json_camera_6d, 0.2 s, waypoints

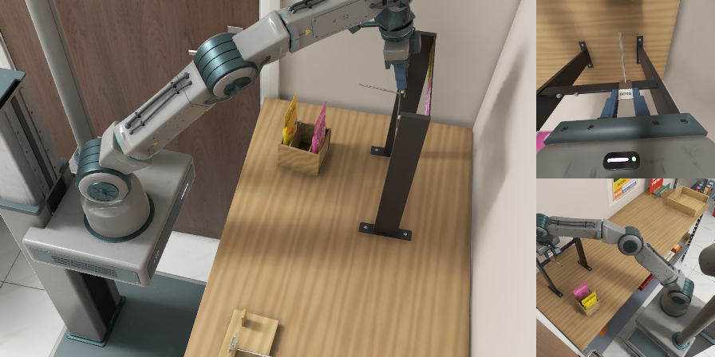R 292 -219 1360, 24 65 72, 21 -76 61, 25. Base. Camera 1256, 0 -62 -78
{"arm": {"position": [0.292, -0.219, 1.360], "rotation": [-0.948, -0.001, 0.319, 0.207, -0.763, 0.613], "gripper": 0.025}, "base": [0.000, 0.000, 0.000]}

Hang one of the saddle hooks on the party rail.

{"arm": {"position": [0.292, -0.216, 1.362], "rotation": [-0.948, -0.006, 0.319, 0.213, -0.756, 0.619], "gripper": 0.000}, "base": [0.000, 0.000, 0.000]}
